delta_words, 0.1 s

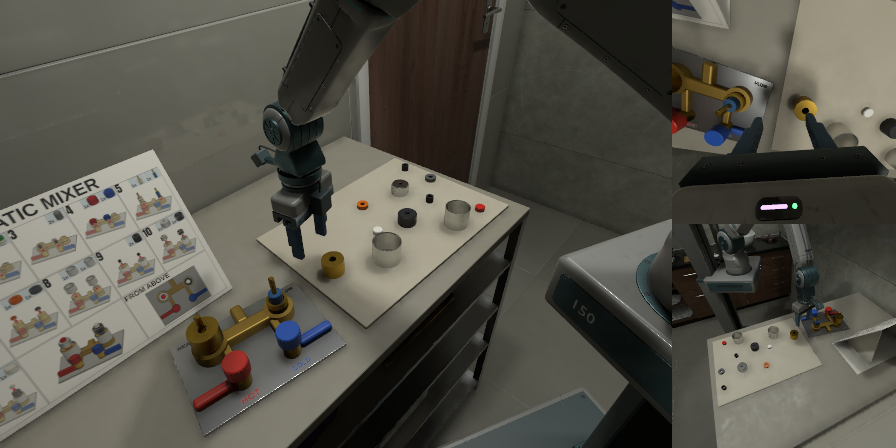R -84 453 528, -2 100 0, 52 1 85, 61. Base. Camera 571, -5 62 78, 100 8 0

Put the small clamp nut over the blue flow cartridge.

R right 25 down 20 away 21 ccw 9 B500500500
